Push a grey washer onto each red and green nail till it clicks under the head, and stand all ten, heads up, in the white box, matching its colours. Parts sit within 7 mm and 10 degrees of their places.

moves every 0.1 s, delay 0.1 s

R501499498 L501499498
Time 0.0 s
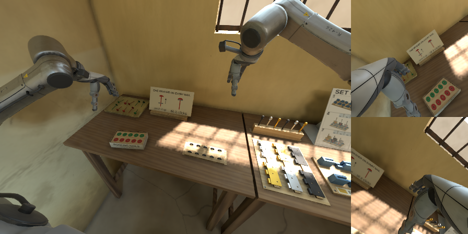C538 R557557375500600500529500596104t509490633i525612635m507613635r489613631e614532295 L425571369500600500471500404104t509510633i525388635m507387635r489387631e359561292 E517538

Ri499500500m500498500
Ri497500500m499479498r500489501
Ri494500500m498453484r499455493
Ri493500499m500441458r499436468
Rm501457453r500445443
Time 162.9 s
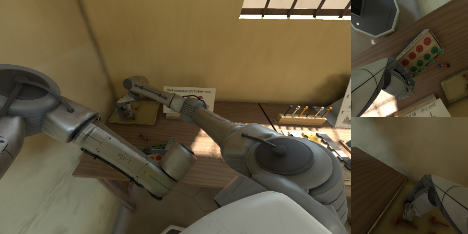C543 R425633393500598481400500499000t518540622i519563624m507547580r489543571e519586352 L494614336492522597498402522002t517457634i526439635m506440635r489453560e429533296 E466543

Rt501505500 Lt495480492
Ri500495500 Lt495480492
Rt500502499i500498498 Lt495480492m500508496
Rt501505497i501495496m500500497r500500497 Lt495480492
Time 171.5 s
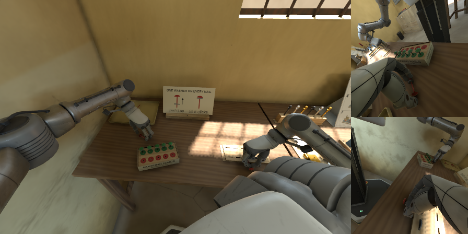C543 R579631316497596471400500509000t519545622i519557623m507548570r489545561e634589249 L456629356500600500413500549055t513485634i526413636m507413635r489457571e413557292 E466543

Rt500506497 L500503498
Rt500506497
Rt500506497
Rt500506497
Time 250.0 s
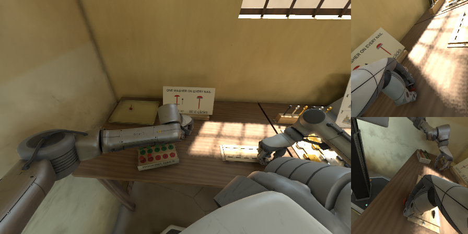C543 R597632318497595469401500510000t519545622i520557623m507549569r489546562e635586249 L512632359500600500440500420020t515471634i526435636m507434635r489456571e422570292 E466543

R500495499 Lt501496501i500507500m500505500
R500493499 Lt501495500i500507499m500505500
R500490498502500500500 L500499499t501493500i500504499m500506500
R499487498504500500500 Lt501493500i500500499m500506500
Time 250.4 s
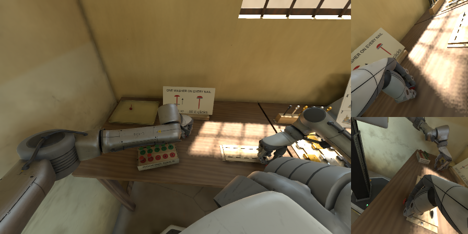C543 R597630318497595469401500510000t519545622i520557623m507549569r489546562e635585249 L512632359500600500440500420009t516466635i526443636m507440636r489456571e422570292 E466543

R499487497505502500500 Lt501493498i499503499m500502499
R500488497505505499500 Lt501485494i498508497m499504496r500500498
R501491498503509499500 Lt502478491i497513495m499508494r500500497
R501495499501513500500 Lt502478491i496513495m499510494
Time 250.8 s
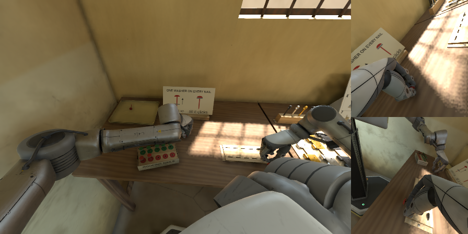C543 R597626318497597475401500512000t519545622i520557623m507549569r489546562e635584245 L512632359500600500440500420005t516464635i526443636m507442636r489456571e422570292 E466543

R500497499501517501500e491511484 Lt502479492r500500497
R500497498501519500500e484525482 Lt502479492r500500497
R500497498500520500500 Lt501480492i497513494
R500497498500520500500e487514483 Lt501480492i498514494r500499497
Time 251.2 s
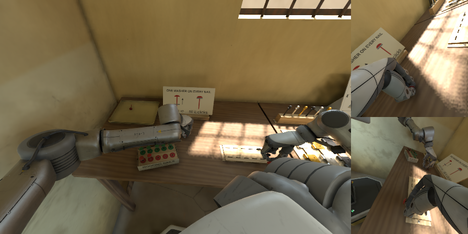C543 R597624318492597478406500533000t519545622i520557623m507549569r489546562e631589238 L512632359500600500440500420002t517461634i525444636m507443634r489456567e422570292 E466543

R501497498500519500500e486516485 Lt501480492r500499497
R501498499500517500500e483523489 Lt501479492i497512495m499508496
R500499499500512500500 Lt501479492r500499497
R499498499500507500500 Lt501479492
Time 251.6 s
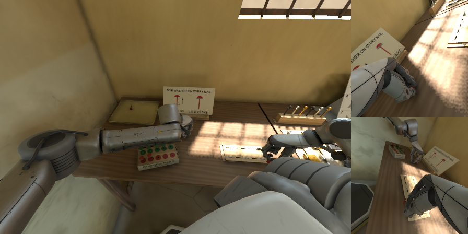C543 R597623318485597481420500560000t519545622i520557623m507549569r489546562e625596231 L512632360500600500440500420001t517462634i527446635m507443634r489455563e422570292 E466543

R500499498500503500500 Lt501479492r500499498
R500499498 Lt501479492r500499499
Lt501479492
Lt501479492
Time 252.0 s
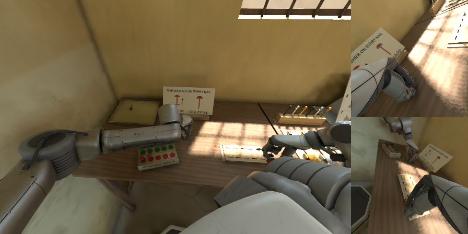C543 R597623318484597482425500566000t519545622i520557623m507549569r489546562e623598230 L512632360500600500440500420002t517462634i525445635m506443634r489454561e422570292 E466543

L500498499t500480493
L500494499t500482494i498511496m500507497
L500490498t500484495i498510496m500506498
L499487498t499484495m500505498
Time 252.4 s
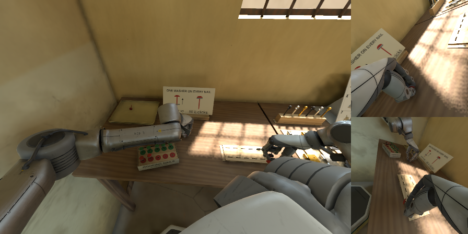C543 R597623318484597482424500566000t519545622i520557623m507549569r489546562e623598230 L512631360500600500440500420002t516462634i525445636m507443634r489454561e422570292 E466543

L499486499t499485495i497508496
L500490499t499485495i498507497
Lt499485495
Lt499486495
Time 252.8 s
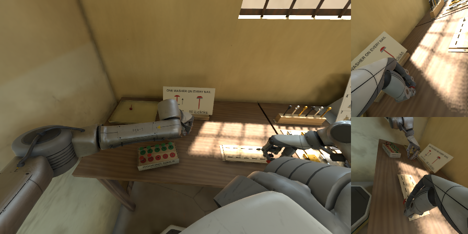C543 R597623318484597482424500565000t519545622i520557623m507549569r489546562e624598230 L512627360500600500440500420002t516463634i526445635m507443635r489454561e421567293 E466543

Lt499486496
R499497500 L499498498t499486496
R494488507 L497496496501504501500t499486496
R487478517 L494494494502509502500t499486495
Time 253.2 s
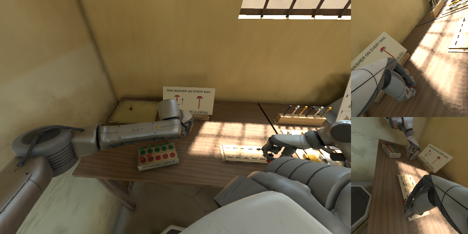C543 R597623319484597482424500565000t519545622i520557623m507549569r489546562e624598230 L512626359500600500440500420003t516463634i526445635m507443635r489454561e421567293 E466543

R478467528e516494539 L489491489503516504500t499486495m499505497
R471461536 L485486485503523505500t499486495
R466462539 L482482484504526506500t499486496
R463467538 L481480484504527506500t499487496
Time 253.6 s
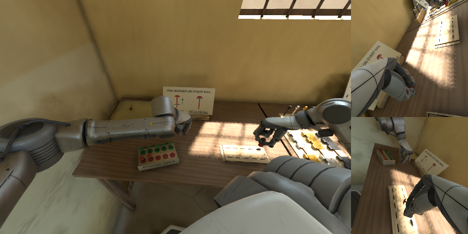C543 R589611330485597482424500565000t519545622i520557623m507549569r489546562e630594245 L508623356495600505424499435003t516463634i526445635m507443635r489454561e415561292 E466543

R460473537 L481480483503527506500t498487496
R456479536 L482480484503528506500t498486496m500504498
R452488535 L481483484504528506500t498486496
R449496532 L481485484504528506500t498486495
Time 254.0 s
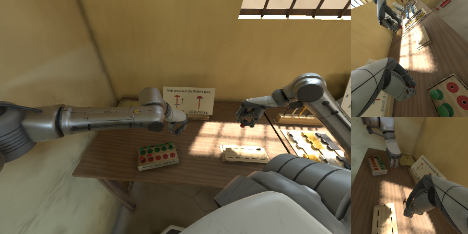C543 R569598348485597481424501565000t519545622i520557623m507549569r489546562e635588270 L499614349490598515404494474003t516463634i526445635m507442635r489454561e408548291 E466543

R447506528 L480488485503527506500t498487495
R445514523 L481490485503527506500t498487495
R446522517502501500500e484507539 L481493485503528506500t498487496
R447528511e481514534 L481496485503528506500t498487496
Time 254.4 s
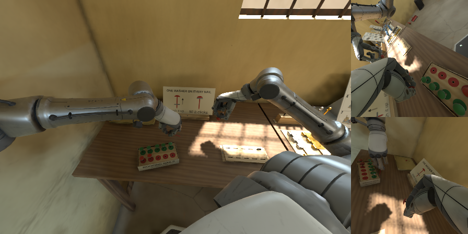C543 R547602360485597481424501565000t519545622i520557623m507549569r489546562e632583292 L491610344489596526402486513003t516463634i526445635m507442635r489454561e402541288 E466543

R448534505502500501500e479520528 L480498486504528507500t498487496
R450537500e476526523 L481499486504527507500t498487496
R452540494e473533517 L481499486503527506500t498487496
R454541490e471538510 L481500487503527506500t498487496
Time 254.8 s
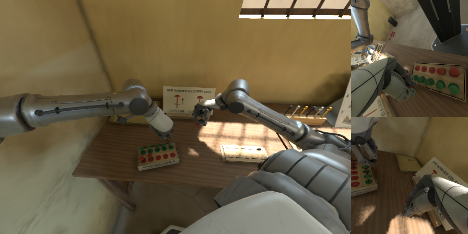C543 R526616362486597482424501565000t519545622i520557623m507549569r489546562e623590305 L483609339493593535416475549003t516463634i526445635m507442635r489454561e398540286 E466543

R463537488e474536503 L481501487504527507500t498487496
R475531489 L483500488504526506500t498487496
R487522492 L487500490502520505500t498487496
R495513496 L491500493501513504500t498487496
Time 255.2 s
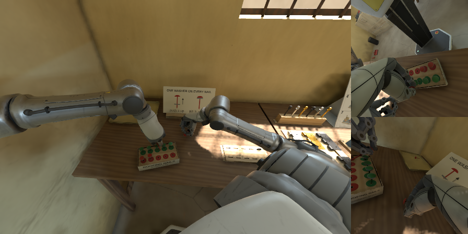C543 R513630359485597482424500565000t519545622i520557623m507549569r489546562e614603307 L477610335500591541440467572003t516463634i526445635m507442635r489454561e396540284 E466543

R499506498 L496500496501506502500t498487496
L499499498t498487496
Lt498487496
Lt498487496
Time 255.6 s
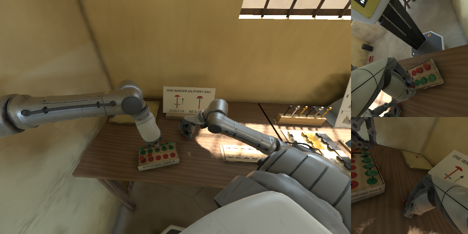C543 R512634358485597483424500565000t519545622i520557623m507549569r489546562e612606306 L475610333502590543450464579003t516463634i526445635m507442635r489454561e395540284 E466543

Rt500504498i500499500 L500499498500500501500t498487496
Rt500501499 L501497497504501503500t498487496e501492500
Rt500499500i500501500 L503496495509502505500t498487496
L504494492515502508500t498487496
